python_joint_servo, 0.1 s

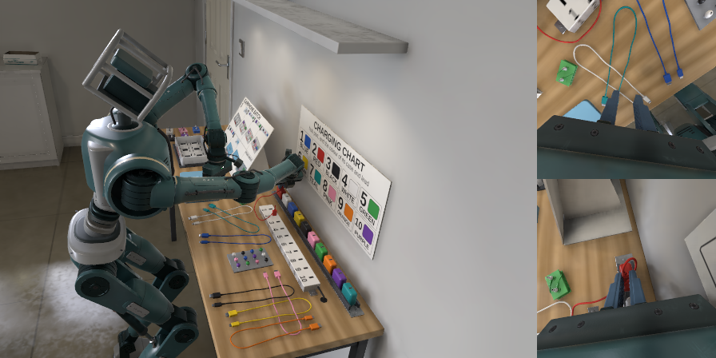R joints 81 -3 -89 37 -67 57 -61, 609 113 73, 8 61 -79, 100 -2 8, 11. L joints 122 19 -118 123 -74 59 40, 325 37 124, 3 -4 -100, -80 -60 0, 26. Torso joints 307. Base. Camera 34 -1231 910, 31 82 -49, 94 -32 6
right.servo_j([1.406, -0.056, -1.549, 0.641, -1.172, 1.002, -1.065])
right.gripper.move(0.011)
left.servo_j([2.125, 0.325, -2.066, 2.148, -1.286, 1.021, 0.696])
left.gripper.move(0.026)
torso.move(0.307)
base.move(0.000, 0.000, 0.000)

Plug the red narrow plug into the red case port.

right.servo_j([1.394, -0.075, -1.556, 0.607, -1.177, 1.008, -1.079])
right.gripper.move(0.000)
left.servo_j([2.123, 0.328, -2.066, 2.145, -1.284, 1.023, 0.689])
